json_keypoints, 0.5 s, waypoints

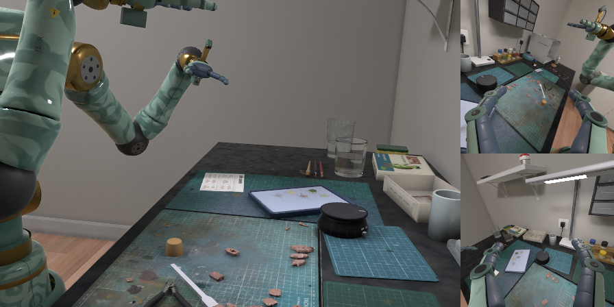R 432 29 1131, 62 77 -13, 77 -63 -6, 79, tips 0 -45 97, 0 45 97. L 306 295 1015, 67 -72 -16, -68 -69 26, 71, tips 0 42 96, 0 -40 96. Camera 746 -514 1081, -42 88 -24, 90 43 2
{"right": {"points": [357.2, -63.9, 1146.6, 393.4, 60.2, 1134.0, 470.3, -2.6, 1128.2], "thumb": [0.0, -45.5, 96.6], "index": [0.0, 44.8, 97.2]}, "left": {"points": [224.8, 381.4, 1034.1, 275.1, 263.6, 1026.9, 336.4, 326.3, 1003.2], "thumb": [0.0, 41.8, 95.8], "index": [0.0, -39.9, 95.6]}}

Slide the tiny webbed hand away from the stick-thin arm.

{"right": {"points": [408.0, -73.9, 1078.1, 418.5, 41.3, 1024.5, 494.6, 0.4, 1021.1], "thumb": [0.0, -38.7, 96.7], "index": [0.0, 37.4, 97.2]}, "left": {"points": [320.2, 341.7, 1029.9, 353.1, 249.4, 955.5, 395.4, 282.6, 952.6], "thumb": [0.0, 24.0, 84.5], "index": [0.0, -18.8, 84.4]}}
